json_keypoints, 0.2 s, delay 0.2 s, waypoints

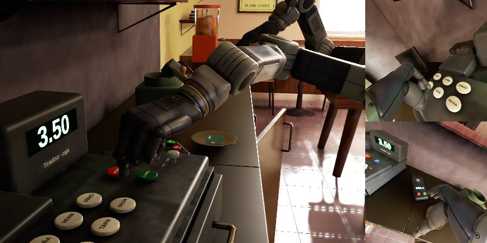R 491 51 317, -4 26 -96, 96 29 4, 96, tips 15 -12 123, 21 106 124, 4 106 125, -13 107 122, -28 104 102. L 451 711 251, 26 35 -90, -22 -89 -40, 0, tips 21 -44 80, 18 -46 124, 6 -44 74, -10 -40 66, -22 -39 60. Camera 127 1112 489, 47 -83 -30, -87 -49 0
{"right": {"points": [496.2, 19.6, 433.0, 435.9, 34.1, 315.0, 546.8, 67.7, 319.5], "thumb": [14.9, -12.0, 123.1], "index": [21.1, 105.6, 124.2], "middle": [3.9, 106.3, 125.3], "ring": [-12.6, 106.7, 121.6], "little": [-28.2, 104.3, 102.2]}, "left": {"points": [420.3, 669.4, 359.3, 449.0, 702.1, 247.0, 453.4, 719.9, 255.1], "thumb": [21.5, -43.9, 80.3], "index": [17.5, -45.9, 123.8], "middle": [6.1, -43.6, 74.2], "ring": [-10.0, -40.0, 66.4], "little": [-22.3, -38.7, 59.9]}}

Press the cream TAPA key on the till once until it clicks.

{"right": {"points": [496.7, 19.4, 432.6, 436.4, 33.9, 314.6, 547.3, 67.6, 319.1]}, "left": {"points": [408.5, 637.8, 373.4, 437.1, 670.2, 261.1, 441.5, 688.0, 269.1], "thumb": [21.6, -44.1, 80.4], "index": [17.5, -48.1, 124.9], "middle": [6.0, -43.5, 74.9], "ring": [-10.2, -40.2, 66.4], "little": [-22.3, -38.7, 59.8]}}
